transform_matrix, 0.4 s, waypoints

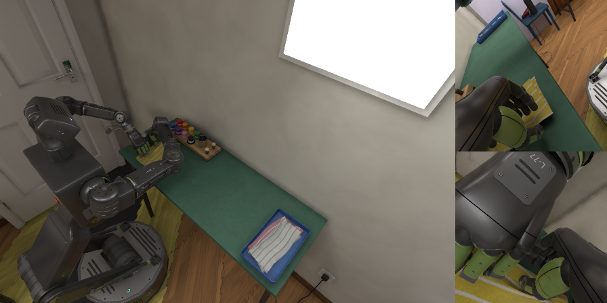R 467 161 31, 0 -6 -100, -6 100 -6, 21, tips 15 29 125, 21 65 126, 4 65 125, -13 66 122, -27 68 110. L 366 148 31, 0 -7 -100, 3 100 -7, 24, tips 15 -27 124, 21 -66 126, 4 -66 125, -12 -67 122, -28 -69 109. Base. Camera -56 -827 1076, 54 44 -72, 66 -75 5
right matrix: -0.998 -0.058 -0.003 0.467 -0.058 0.997 -0.059 0.161 0.007 -0.059 -0.998 0.031; gripper: 0.021; thumb: 0.015 0.029 0.125; index: 0.021 0.065 0.126; middle: 0.004 0.065 0.125; ring: -0.013 0.066 0.122; little: -0.027 0.068 0.110
left matrix: -1.000 0.027 0.003 0.366 0.026 0.998 -0.065 0.148 -0.005 -0.065 -0.998 0.031; gripper: 0.024; thumb: 0.015 -0.027 0.124; index: 0.021 -0.066 0.126; middle: 0.004 -0.066 0.125; ring: -0.012 -0.067 0.122; little: -0.028 -0.069 0.109
base: 0.000 0.000 0.000

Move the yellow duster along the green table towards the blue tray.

right matrix: -0.998 -0.059 -0.003 0.467 -0.058 0.997 -0.059 0.161 0.007 -0.059 -0.998 0.013; index: 0.021 0.065 0.125; middle: 0.004 0.064 0.125
left matrix: -1.000 0.023 0.002 0.366 0.023 0.998 -0.057 0.149 -0.003 -0.057 -0.998 0.014; thumb: 0.015 -0.027 0.125; middle: 0.004 -0.067 0.125
